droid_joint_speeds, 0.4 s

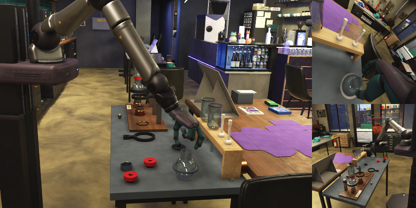R joints 30 65 10 81 4 -2 -18, 650 -215 134, 0 0 -100, 97 -25 0, 55, tips 15 12 125, 24 82 126, 6 82 126, -10 40 66, -22 39 59. Torso joints 825. Base. Camera 597 -1229 544, -6 96 -26, 100 7 3

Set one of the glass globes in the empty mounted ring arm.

[0.00, 0.03, 0.00, -0.01, 0.00, -0.02, 0.00, 0.43, 0.000, 0.000, 0.000, 0.000, 0.000, 0.000, 0.000, 0.000, 0.000, 0.000, 0.000, 0.000, 0.000, 0.000, 0.000, 0.000, 0.000, 0.000, 0.000]
